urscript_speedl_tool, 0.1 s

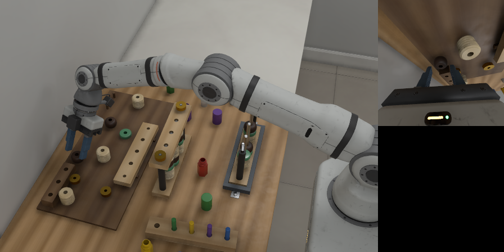R -329 1034 894, -28 87 -40, 81 -1 -58, 45. Base. Camera 1082, -1 72 69, 100 1 0

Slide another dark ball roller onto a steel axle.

speedl(in_tool([0.026, -0.001, 0.047, 0.00, 0.00, 0.00]), a=5)
rq_move(150)
set_base([0.000, 0.000, 0.00])
